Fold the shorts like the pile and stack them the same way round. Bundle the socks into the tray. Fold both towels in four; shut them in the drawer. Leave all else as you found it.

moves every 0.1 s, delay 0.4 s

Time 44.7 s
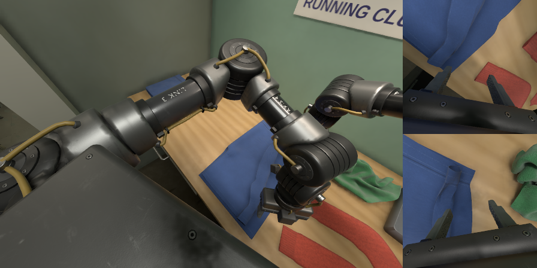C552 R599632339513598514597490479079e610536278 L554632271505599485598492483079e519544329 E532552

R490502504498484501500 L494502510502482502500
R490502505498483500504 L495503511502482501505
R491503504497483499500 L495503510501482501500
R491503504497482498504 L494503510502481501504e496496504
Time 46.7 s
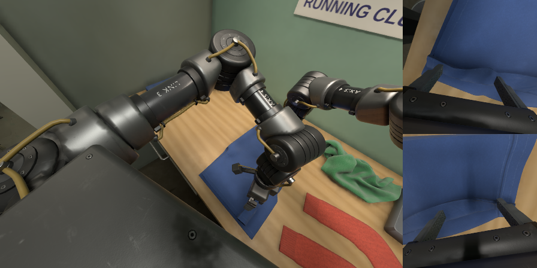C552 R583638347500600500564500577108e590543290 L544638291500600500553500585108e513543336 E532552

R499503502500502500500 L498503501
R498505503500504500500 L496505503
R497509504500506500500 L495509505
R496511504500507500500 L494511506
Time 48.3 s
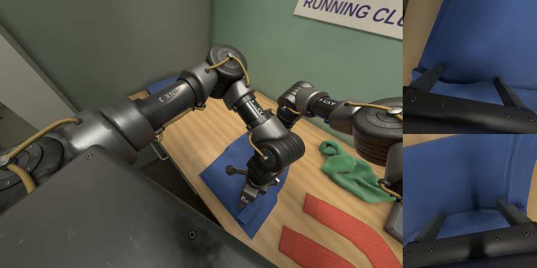C552 R581648350500600500575500566108e585554292 L541648294500600500553500585108e511551339 E532552

R505502494 L506501494
R507502492 L508501491
R507501490 L508501491
R508500490 L508501491
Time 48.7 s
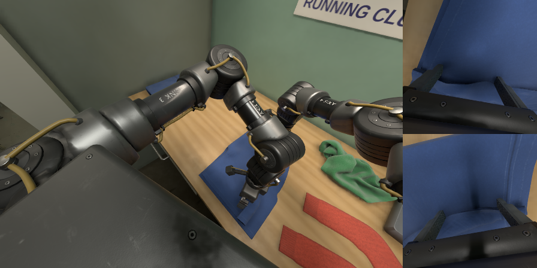C552 R581648349500600500575500566108e587554292 L542648294500600500553500585108e512551338 E532552

R507501490500498500500 L508501492499501499500
R508501491 L508501492499501498500
R508501490500497500500 L508501492499501498500
R508501490500497500500 L507501492499501498500
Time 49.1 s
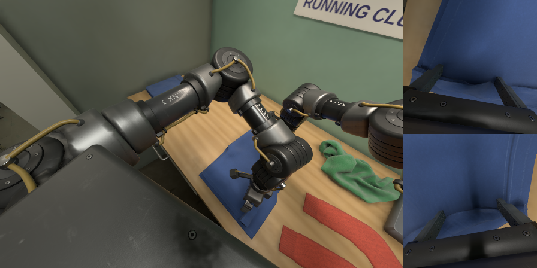C552 R584648346500600500575500566107e592552290 L545648290500600500553500585108e515552335 E532552

R508502490500497500500 L507501492498501498500
R508501491500498500500 L507501492498501498500
R509501491500498500500 L508501492499501498500
R509501491500497500500 L508500492499501498500
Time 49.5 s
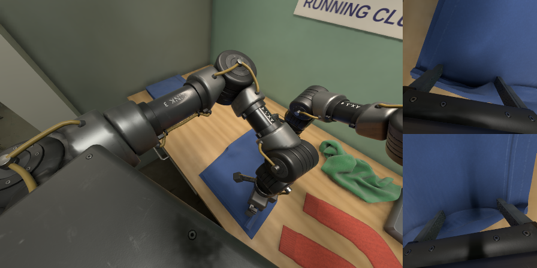C552 R587648342500600500573500569107e598551287 L548648287502600499554500584108e516553333 E532552

R509501491499497500500 L508500492499501498500
R508501491499497500500 L508501492498501497500
R508501490500497500500 L508501492498501497500
R509501490500497500500 L507501493498501497500e502499498
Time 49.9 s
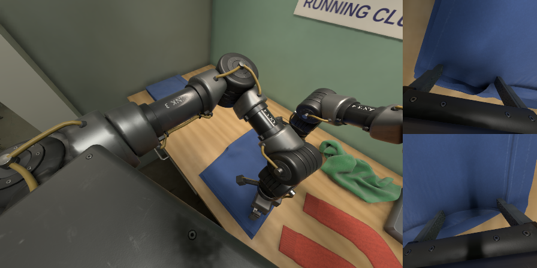C552 R591649338500600501570500571107e603549284 L551648284505600497556500583108e518554332 E532552

R509501490500497500500 L507500492498501498500
R509501490500497500500 L508500491498501497500
R509501491500496500500 L508500491498501497500
R508501491500496500503 L507501492498502497500
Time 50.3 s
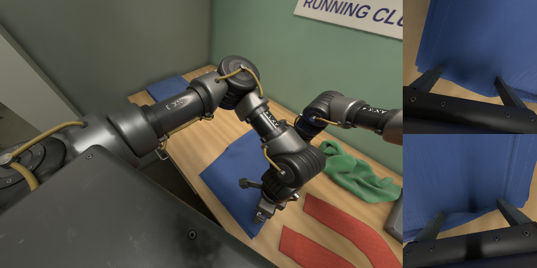C552 R594648334500600500567500574107e607548282 L554648281509599494557500582108e518554331 E532552

R507500492500497500500 L506501492498501497500
R506499492500498500500 L506500492498501497500
R506497493500498500500 L505498493498501497500
R505495493 L505495494498501497500
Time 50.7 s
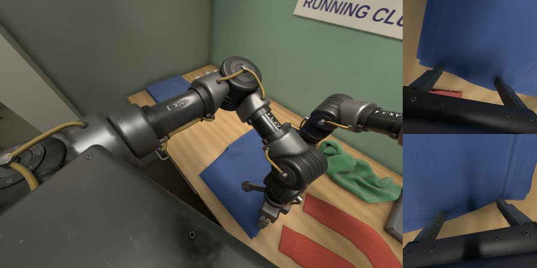C552 R598649331500600500563500577109e611547279 L557648278512599491558500581108e519555330 E532552

R505492494 L505493494498501497500
R504491494500499500500 L505491494498501497500
R503491495 L503492495
R503493497 L502494496499500499500
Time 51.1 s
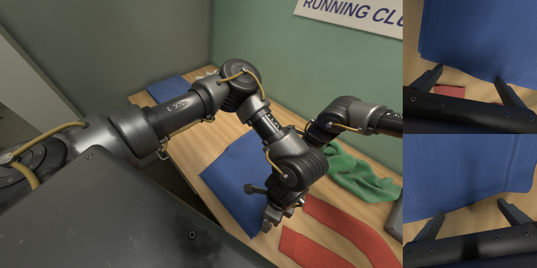C552 R600647328500600500561500579110e614545277 L559647275516598488559500580108e519555331 E532552

L501497498499500499500
hold
hold
L500501500
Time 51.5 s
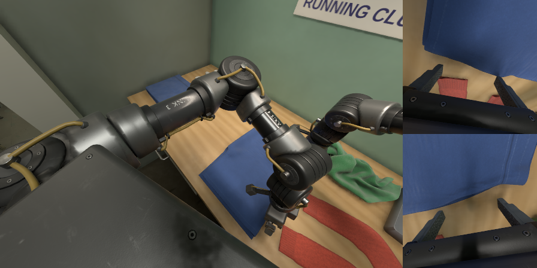C552 R602643326500600501560500580110e617542274 L561644273519597486560500580108e519554331 E532552

hold
R500499499 L498500502501501501500
R500498499501501500500 L493497508502501502500
R501495499501502501497 L486494516504501504500
